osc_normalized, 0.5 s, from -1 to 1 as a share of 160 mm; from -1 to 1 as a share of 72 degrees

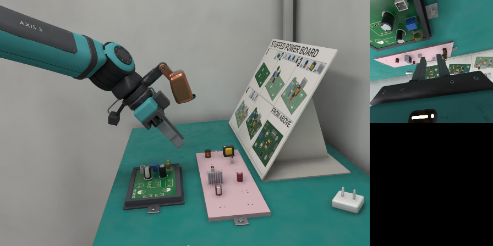R 709 207 79, 54 -23 -81, 38 93 -1, 27. Camera 429 -478 344, 38 88 -29, 90 -42 -8

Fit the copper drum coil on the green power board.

[0.364, 0.070, -0.133, 0.003, -0.003, 0.146, 0.51]
